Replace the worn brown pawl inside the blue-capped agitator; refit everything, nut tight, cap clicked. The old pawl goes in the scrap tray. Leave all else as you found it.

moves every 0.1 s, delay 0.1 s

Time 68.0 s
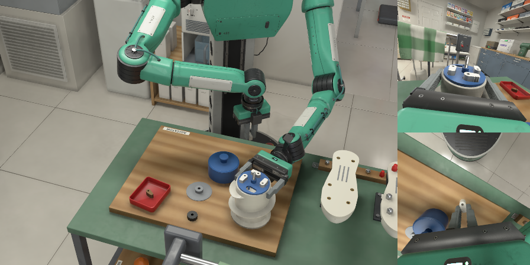C541 R539770565500600500593500536013e448704575 L534761497436499423423500564098e614764621

R498454462500491500500e502470496
R498463454500491500500e507478496
R498471448499491500500
R497477444499490500500
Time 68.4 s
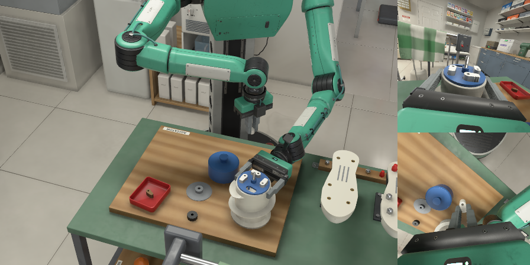C541 R538754545500600500587500549013e450694574 L534761497436499423423500564098e614764621

R497479442499490500500
R497479442499491500500
R497480443499491500500
R497481442499491500500
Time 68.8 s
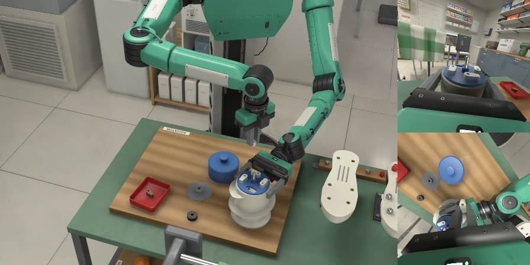C541 R536745520500600501579499561013e458690571 L534761497436499423423500564098e615764621

R496482441498490500500
R497491445498490500500
R497502450498491501500
R498515462499493501500
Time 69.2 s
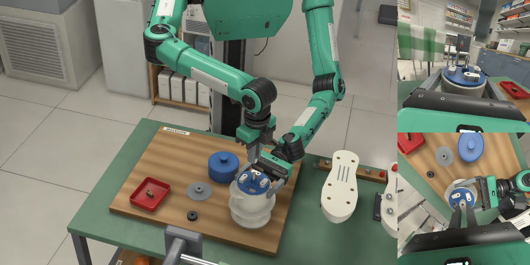C541 R534740499501600501571499570013e471687570 L534761497436499423423500564098e615764621

R499526478499495500500
R499529491498497500500
R498525498
R500515501
